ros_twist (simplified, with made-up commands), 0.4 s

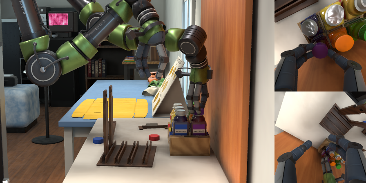R 489 -221 283, 0 0 -100, -64 77 0, 41, tips 0 -30 145, 12 28 147, -12 29 146. L 646 -58 145, -3 -6 -100, 50 86 -6, 29, tips 0 24 143, 12 -22 146, -12 -21 146. Base. Camera 475 -1487 425, -2 99 -15, 100 2 0

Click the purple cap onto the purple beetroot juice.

right_twist: {linear: {x: 0.000, y: 0.000, z: 0.000}, angular: {x: 0.00, y: 0.00, z: 0.00}}
right_gripper: {position: 0.041}
right_thumb: {thumb_x: 0.000, thumb_y: 0.000, thumb_z: 0.000}
right_index: {index_x: 0.000, index_y: 0.000, index_z: 0.000}
right_middle: {middle_x: 0.000, middle_y: 0.000, middle_z: 0.000}
left_twist: {linear: {x: 0.000, y: 0.000, z: 0.000}, angular: {x: 0.00, y: 0.00, z: 0.00}}
left_gripper: {position: 0.013}
left_thumb: {thumb_x: 0.000, thumb_y: 0.009, thumb_z: 0.005}
left_index: {index_x: 0.000, index_y: -0.007, index_z: 0.002}
left_middle: {middle_x: 0.000, middle_y: -0.006, middle_z: 0.003}
cmd_vel: {linear: {x: 0.000, y: 0.000}, angular: {z: 0.000}}
